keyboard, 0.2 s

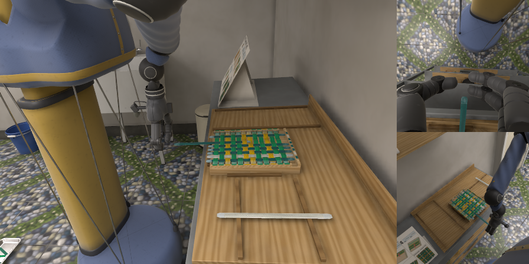R -165 456 805, -3 100 1, 10 0 99, 20, tips 0 -22 159, 15 20 160, -15 21 160. Base. Camera 499, -4 46 89, 100 9 0

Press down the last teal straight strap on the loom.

> d1 f7 s11
